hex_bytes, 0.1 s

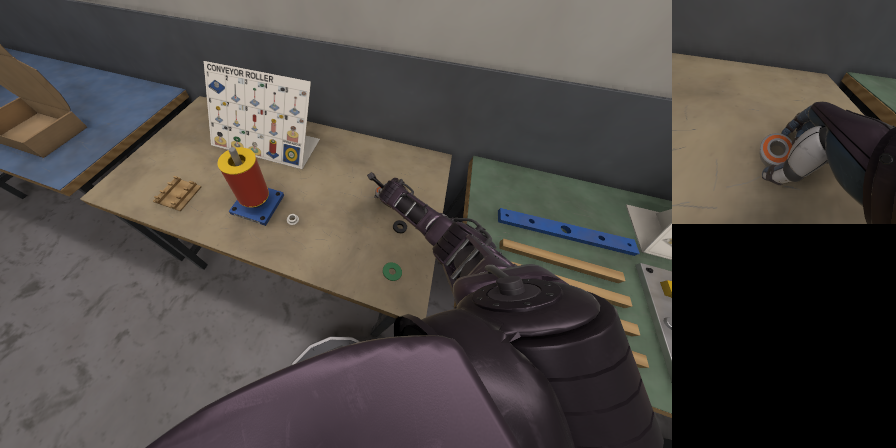R 169 677 558, -31 88 35, 75 0 67, 33, tips 12 7 105, 13 68 105, 5 37 62, -9 33 56, -18 33 50. Base. Camera 693, 0 85 52, 100 0 0

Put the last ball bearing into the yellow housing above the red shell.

800800800800800800A528008008008007F1800800800800800800800800800800800800800
